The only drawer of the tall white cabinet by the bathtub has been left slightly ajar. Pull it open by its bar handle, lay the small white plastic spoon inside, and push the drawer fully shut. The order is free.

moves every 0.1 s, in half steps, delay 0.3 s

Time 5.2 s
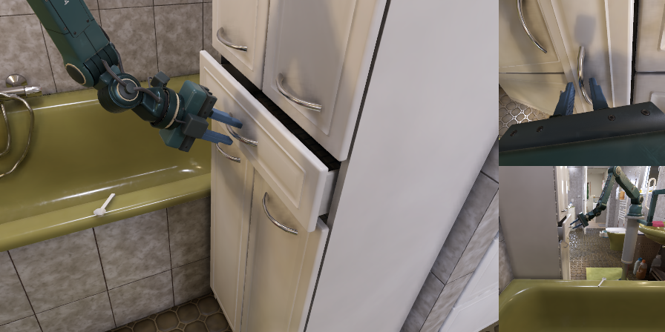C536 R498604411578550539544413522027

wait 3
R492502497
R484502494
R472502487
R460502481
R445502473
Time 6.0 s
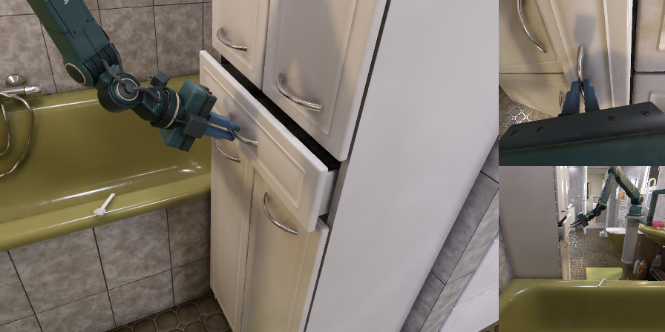C536 R498603411578549539544413522009

R435502469
R428502465
R426502464
R427502466
R427502466
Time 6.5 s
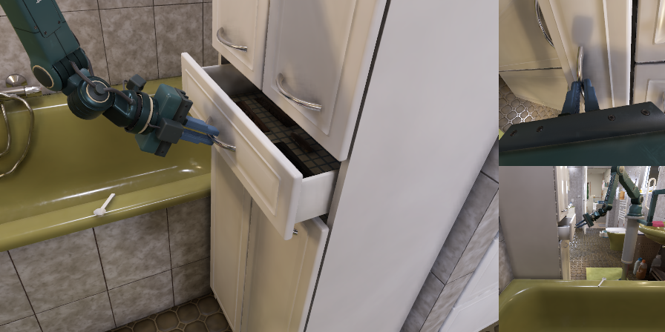C536 R485603404578549539544413522009

R428502465
R432502468
R441502473
R450502477
R465502486
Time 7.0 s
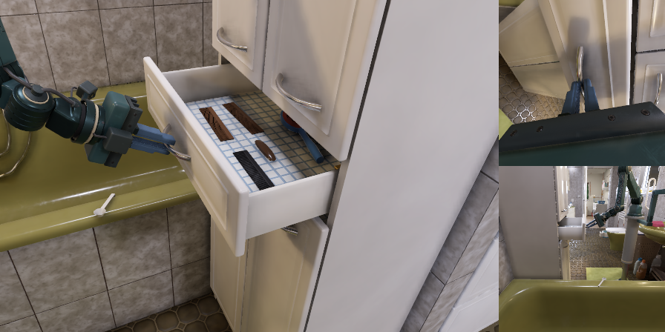C536 R467603395578549539544413522009

R476502491
R488502497
hold
hold
R500500500500500500500
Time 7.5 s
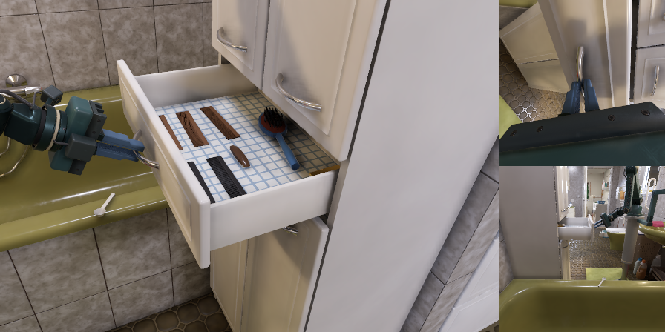C536 R457603390578549539544413522009

hold
hold
hold
R500500500500500500516
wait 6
R493498499499500503500
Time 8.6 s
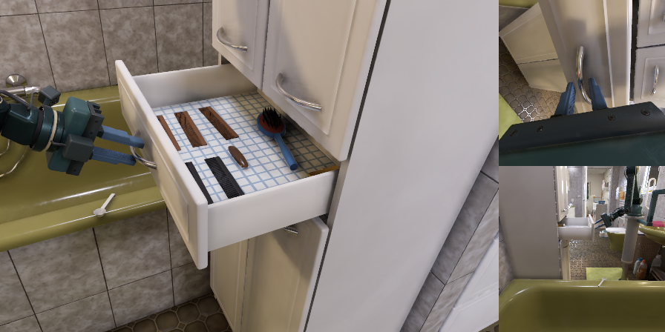C536 R457603390578549539544413522025

R486494498496500506500
R472488498494500512500
R458486495493502519500
R444498502493508523500
R433516512493512528500
R431540523495514531500
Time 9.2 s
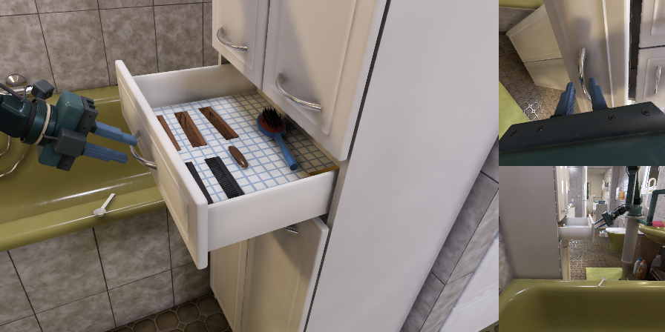C536 R452601390574557537551418524025

R435560531494516534503
R445572539494518534500
R452576543496520533500
R460578546496518533500
R461580549496518533500
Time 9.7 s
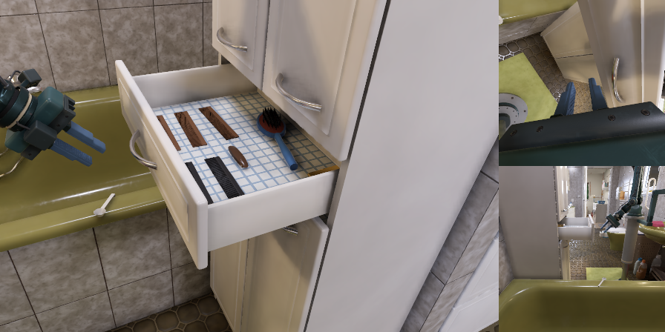C536 R435613396560577524574436520025

R464578550496518533500
R465578552495518536500
R469574552496518533500
R470576554496518533503
R469574557496518533500
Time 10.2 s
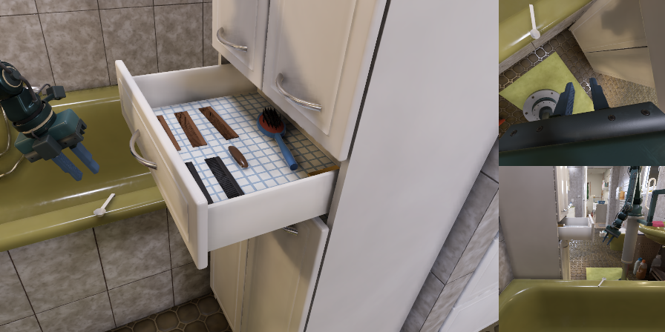C536 R425633409537592512592462508028

R473572559496518533500
R474572563497518532500
R476572567498516528500
R481568568498510519500
R485568571499504512500
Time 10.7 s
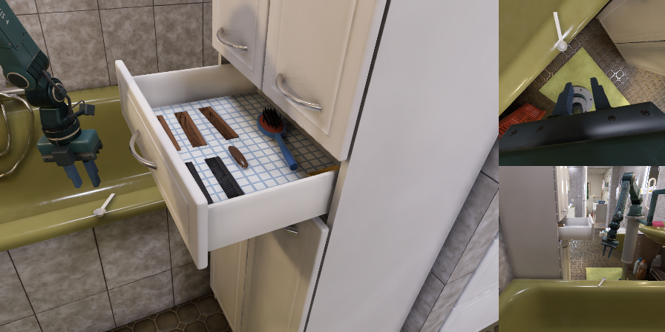C536 R418651422513599504599487494031

R491564570501502506500
R497558563501500502503
R503550554
R505542538502500499500
R505530524
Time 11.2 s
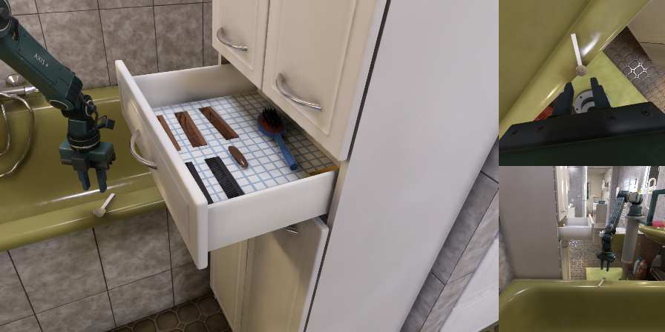C536 R414670442500600501599500488031

hold
hold
hold
hold
hold
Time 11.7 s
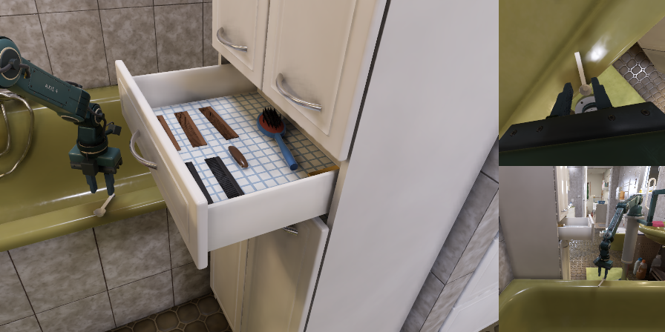C536 R415677447500600501599500488034

hold
R500508500
R500516500
R499526498
R498536496
R500540496
R500540496
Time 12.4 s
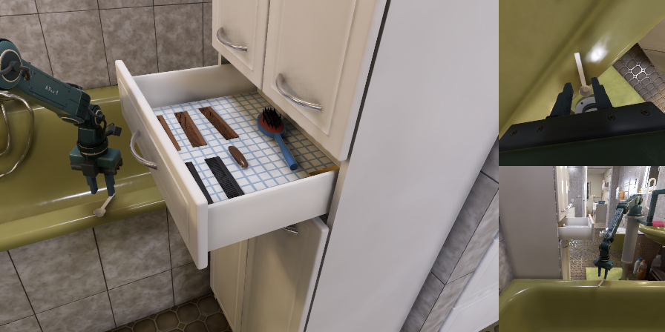C536 R415679447500600502599500488034

R501530497
R499522498
hold
hold
hold
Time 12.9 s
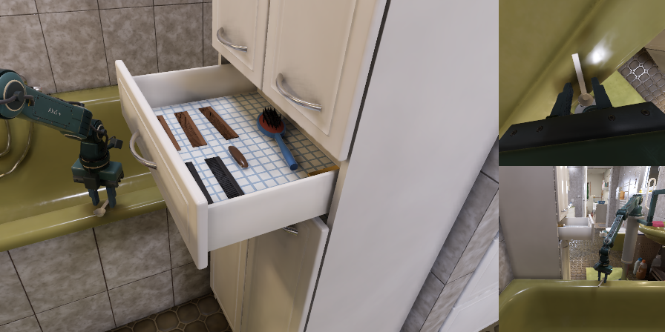C536 R415688446500600502599500488034

R500500500498498501466
hold
R502502499500500500500
hold
R500500500
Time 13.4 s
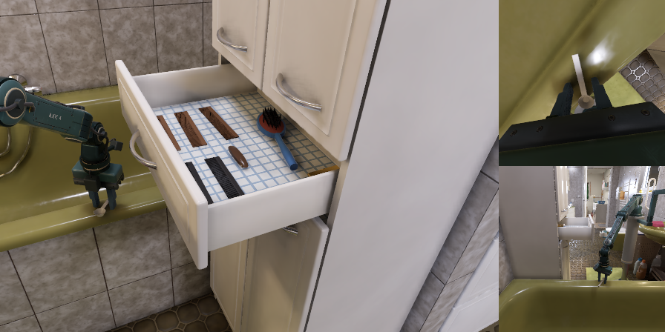C536 R415688446500600501599500488034

hold
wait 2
R498484501
R495464504
R488434508
R485412509500502500500
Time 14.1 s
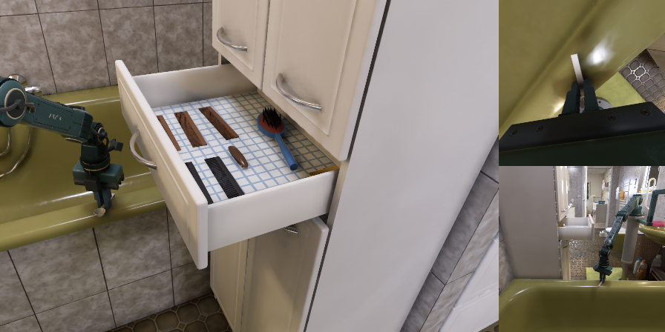C536 R415689446500600501599500488009

R483394510500506500500
R481388511500510500500
R483388510500516500500
R485386511499520498500
R489386510499522498500
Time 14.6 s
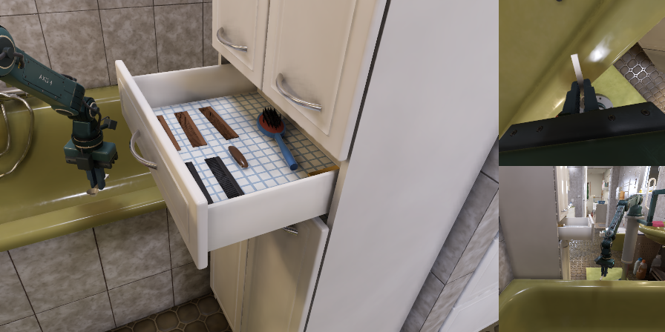C536 R412670448500600502599500486009

R491388509502520499500
R496386506502520499500
R499386503502522499500
R504386503502522499500
R509388500501522497500
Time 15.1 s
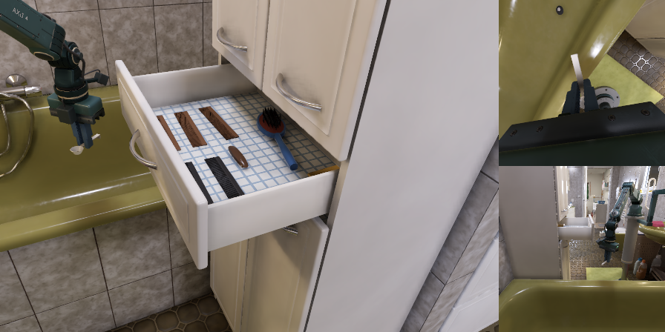C536 R408638451502600504595499468009

R516388497501522497500
R522390494502522499500
R532394489500522500500
R542396485500520500500
R556402478502522499500
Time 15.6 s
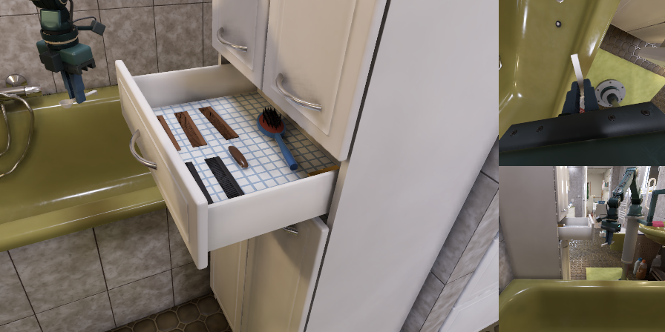C536 R410607451504600505586499449009

R564414472501522497500
R577428466501522497500
R585440460502522499500
R595458453502522499500
R596474450501520497500
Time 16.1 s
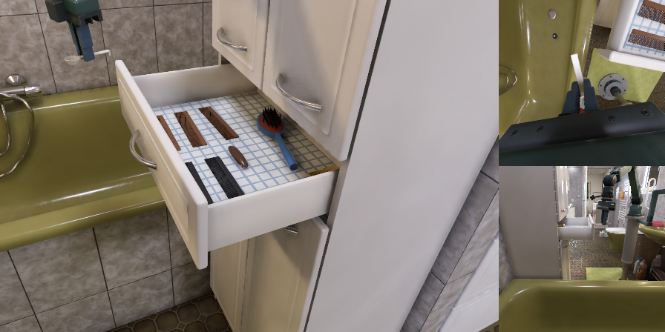C536 R424582446506600505575499434009

R600490449501522497500
R599502447501522497500
R600514444502522499500
R595522444504520498500
R592532441501518497500
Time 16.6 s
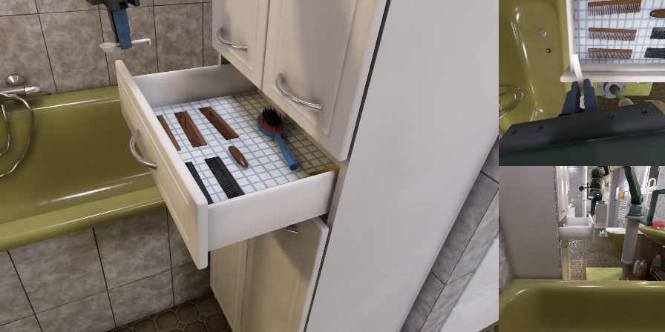C536 R446574434508600505562499421009

R591538439501516497500
R582548439
R574556436502504499500
R550566441500502500500
R528568451
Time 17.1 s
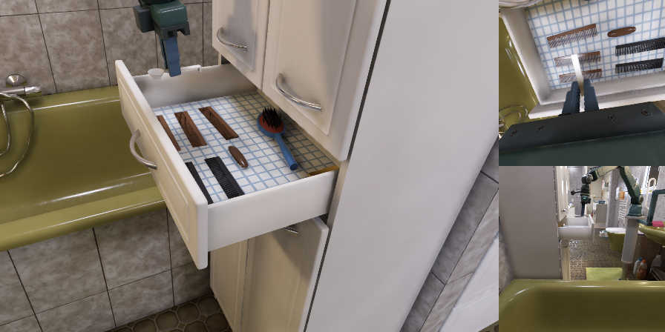C536 R471581419510599505547500412009

R509560467
R499540483
R495522494
hold
hold
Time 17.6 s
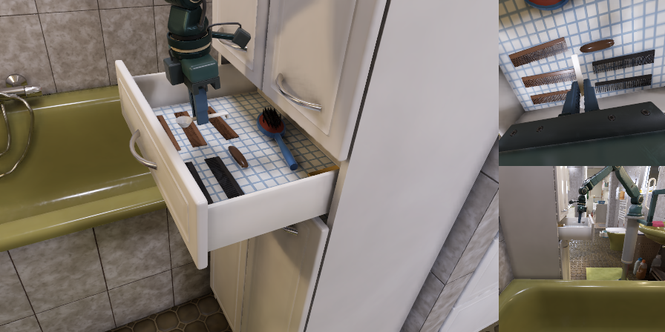C536 R483598406510599506545500411009

hold
R502508499
R501520497
R501536497
R499544498
R499546498
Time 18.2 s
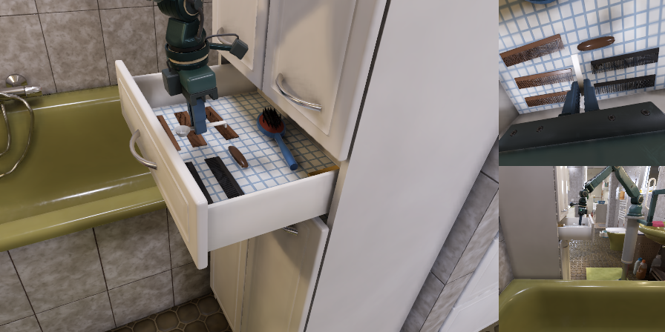C536 R482601405510599505545500411009

R499538498
R499526498
R500514500500500500510
R500504500500500500509
R500502500
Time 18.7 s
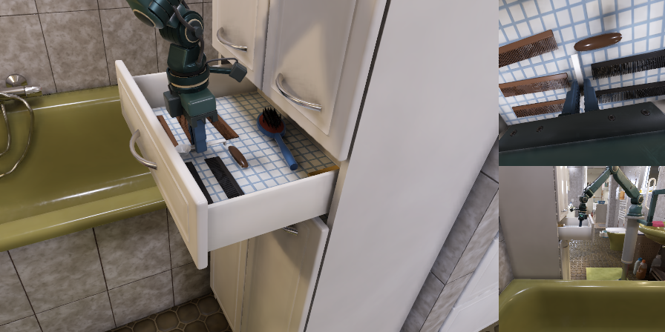C536 R482610404510599505545500411009

hold
hold
hold
hold
hold
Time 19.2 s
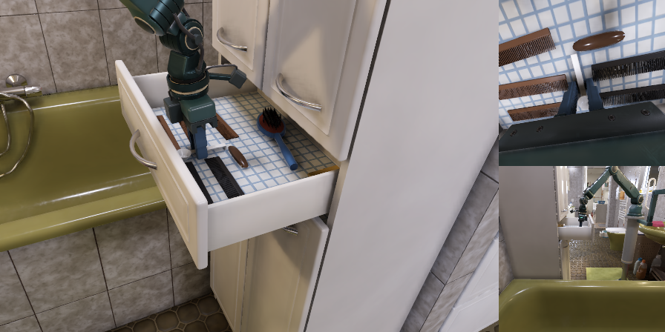C536 R482612404510599505545500411018

R500488500502500499500
R500474500503502496500
R500456500507506492500
R497442499511508486500
R491436495517510481500
R486434493522512476500
R480436490524512475500
R476436487526512475500
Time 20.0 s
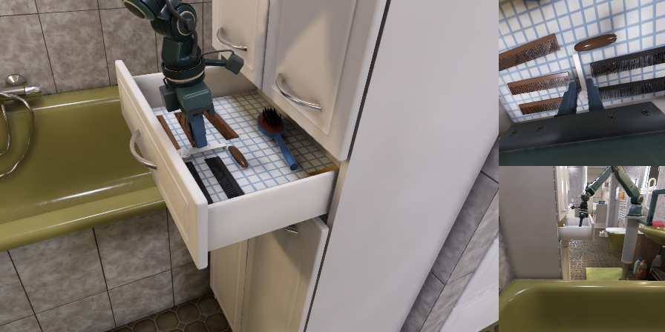C536 R482602404518598511541503409018

R467440482526510476500
R459442479526506476500
R450448473526502476500
R439462469527500478500
R430488464526496481500
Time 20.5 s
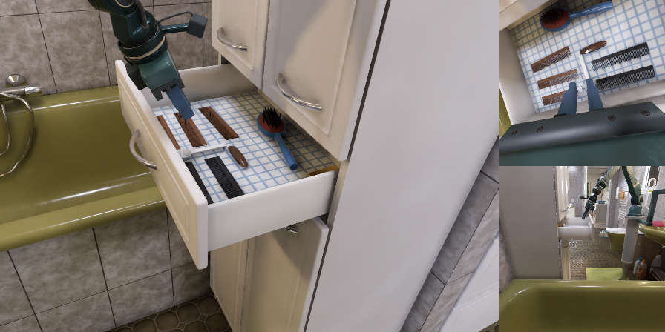C536 R475586401541586530534516407018

R433516465522494485500
R448546474517494490500
R468564484514496493500
R488558494511498495500
R501540502507498497500
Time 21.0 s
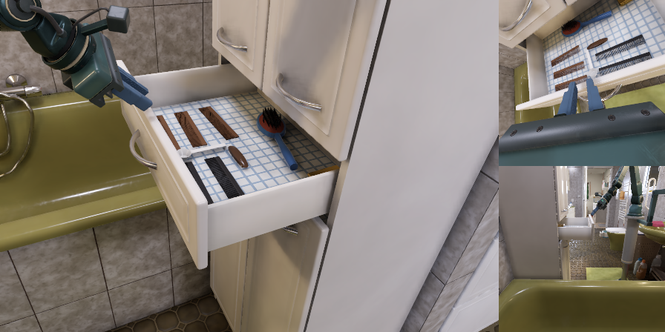C536 R459582392553570549540530413018

R505520502
hold
hold
hold
R504502503
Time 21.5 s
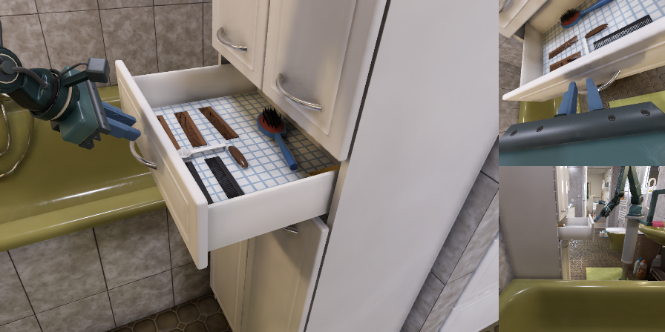C536 R457593391554564554543535416018

R506502504
R514500507
R520498510
R532498516
R541500521
R558500530
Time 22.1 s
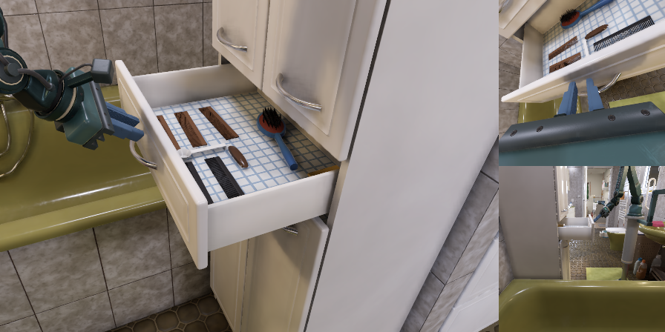C536 R459593392554564554543535416018

R574500536
R586500541
R592500545
R593498547
R589498544
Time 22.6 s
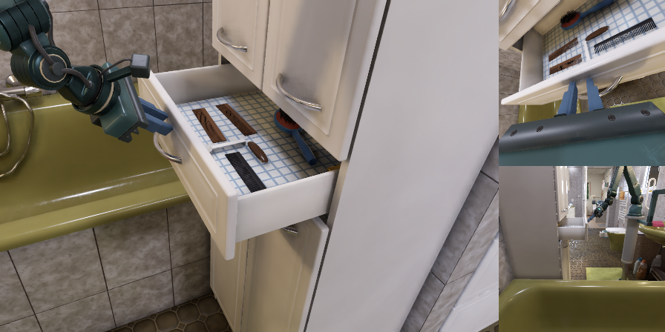C536 R473593399554565554543535416018

R586498541
R573498537
R558500530
R546500523
R534500515
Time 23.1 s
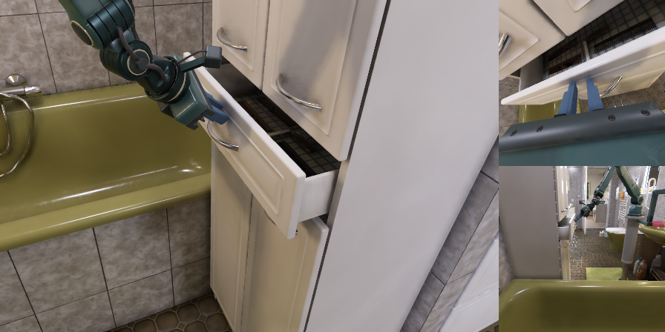C536 R496593411554565554543535416018

R523500511
R515500508
R512500506
R509500505
R506500504
